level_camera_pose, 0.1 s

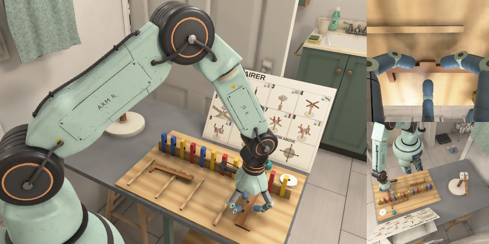R 190 698 603, 0 100 0, 87 0 49, 42, tips 0 -29 133, 25 14 132, -24 14 132. Base. Camera 1540, 0 55 83, 100 0 0
R547675401500600500587500549042t500500500i500500500m500500500 B500500500

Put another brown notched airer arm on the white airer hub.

R547678401500600500587500549032t500506500i496498500m504498500
